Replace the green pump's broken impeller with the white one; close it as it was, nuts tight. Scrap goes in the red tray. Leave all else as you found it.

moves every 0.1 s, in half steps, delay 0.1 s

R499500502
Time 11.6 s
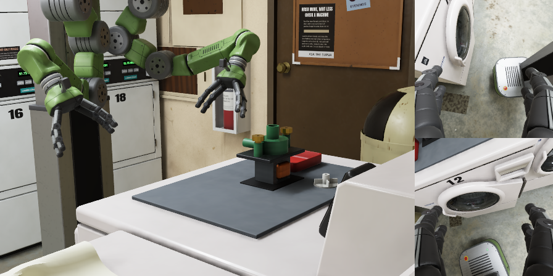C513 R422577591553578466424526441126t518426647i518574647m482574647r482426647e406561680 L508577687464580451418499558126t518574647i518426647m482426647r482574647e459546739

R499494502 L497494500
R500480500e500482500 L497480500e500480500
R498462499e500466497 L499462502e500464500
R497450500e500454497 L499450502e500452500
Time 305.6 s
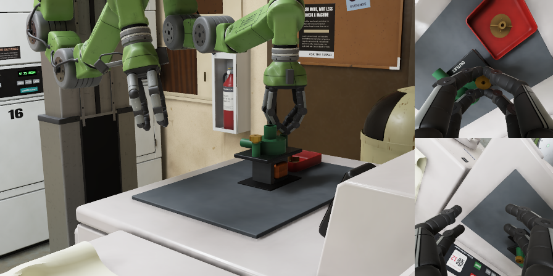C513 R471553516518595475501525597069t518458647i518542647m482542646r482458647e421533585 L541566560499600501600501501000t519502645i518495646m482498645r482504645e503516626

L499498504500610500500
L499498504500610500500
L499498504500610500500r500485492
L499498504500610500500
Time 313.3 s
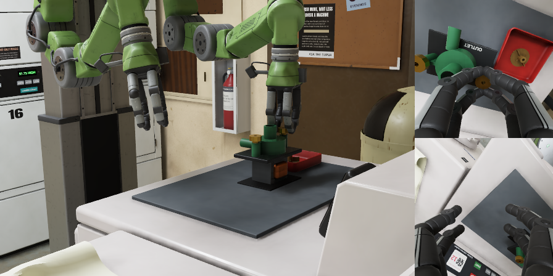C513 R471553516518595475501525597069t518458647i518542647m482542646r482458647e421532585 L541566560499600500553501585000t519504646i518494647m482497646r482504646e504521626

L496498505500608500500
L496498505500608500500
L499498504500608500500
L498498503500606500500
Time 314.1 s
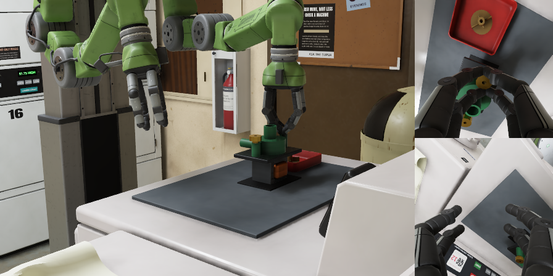C513 R471553516518595475501525597069t518458647i518542647m482542646r482458647e421532585 L541566560500600501591500458000t519504646i518493647m482499645r482507647e503514626

L499498504500524500500
hold
Le498474503
Re501502498 L499498504498500499500r500480490e499476502
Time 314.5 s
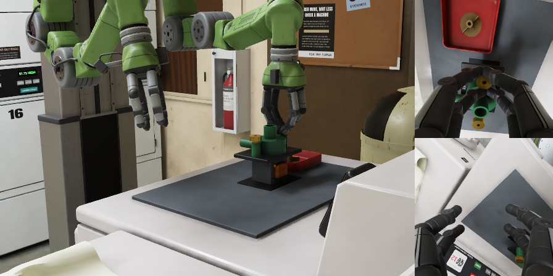C513 R471553516518595475501525597069t518458647i518542647m482542646r482458647e421532585 L541566560500600501580501440000t519504646i518493647m482500645r482509647e503513626

hold
hold
Lm500512493r500480490
Lt499500498i500507496m500501498r500491495
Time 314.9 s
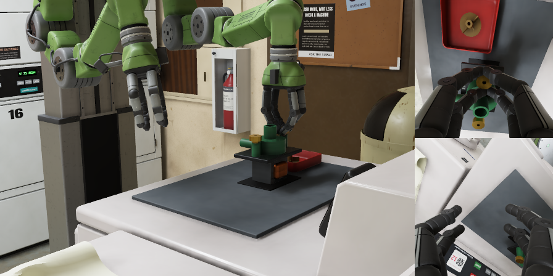C513 R471553516518595475501525597069t518458647i518542647m482542646r482458647e421532585 L541566560500600500580500440000t519504646i518493647m482500645r482510648e502510627

Lt499519501i500485500m500479502r500512499
Lt499532501i500471500m500465502r500527499
Lt500532500i500468500m500464501r500528500
Lt500519499i500479500
Lt500506499m500490499
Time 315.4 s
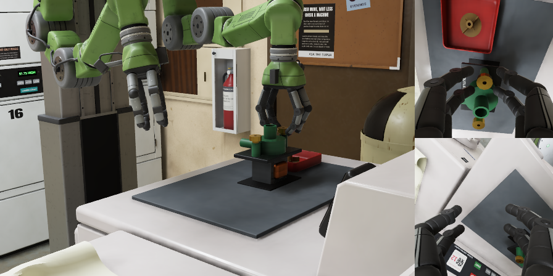C513 R471553516518595475501525597069t518458647i518542647m482542646r482458647e421532585 L541566560500600500580500440045t518532647i518471647m482471647r482529647e502511627

hold
hold
hold
L499494504
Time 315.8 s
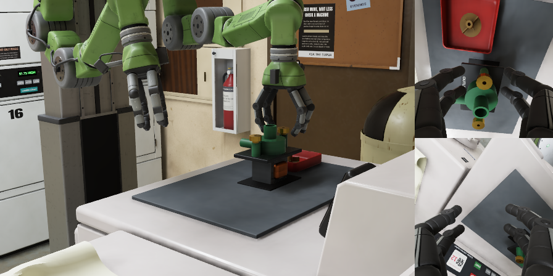C513 R471553516518595475501525597069t518458647i518542647m482542646r482458647e421532585 L541566560500600500580500440060t518538646i518462647m482461646r482538647e502511627

L501476513500496500500
L504458528498486499500
L511454560492458494500
Re501498498 L516462593485430489500e474548580
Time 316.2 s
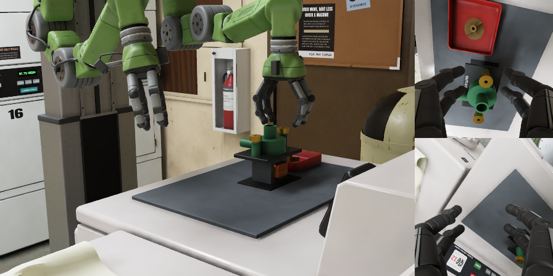C513 R471553516518595476501525597069t518458647i518542647m482542646r482458647e421532585 L541561564501600499584498446060t518538646i518462647m482461646r482538647e502509629

L518470612480414490500
L518476614479410492500
L520478613476410495500
L519486610474410498500
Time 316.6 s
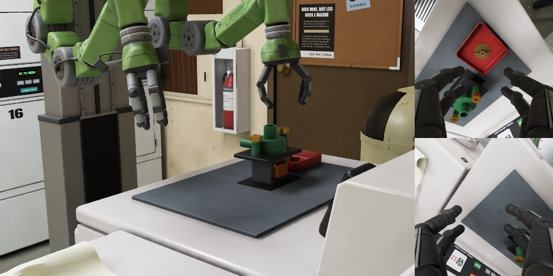C513 R471552516518595475501525597069t518458647i518542647m482542646r482458647e421532585 L546554585512598488599488505060t518538646i518462647m482461646r482538647e495519648

L516490591476426500500
L511494570483444500500
L508496540492468501500
L503500517
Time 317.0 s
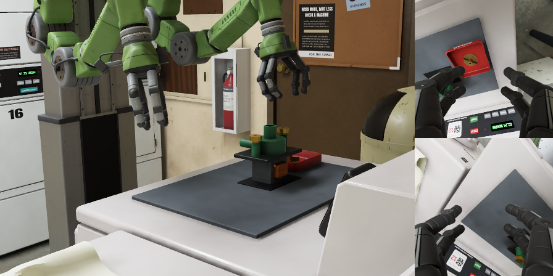C513 R471552516518595475501525597069t518458647i518542647m482542646r482458647e421532585 L549552603521596479585493553060t518538646i518462647m482461646r482538647e487528663

L500500503500498500500
hold
hold
hold
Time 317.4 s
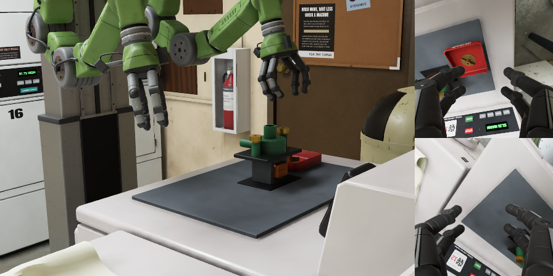C513 R472553516518595475501525597069t518458647i518542647m482542646r482458647e421532585 L549552603521596480584493554060t518538646i518462647m482461646r482538647e487528663

hold
hold
hold
hold
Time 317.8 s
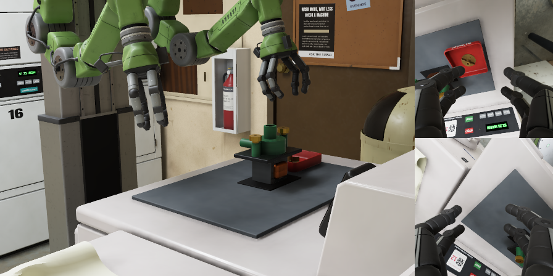C513 R471552516518595475501525597069t518458647i518542647m482542646r482458647e421532585 L549552603521596480584493553060t518538646i518462647m482461646r482538647e487528663

hold
hold
hold
hold
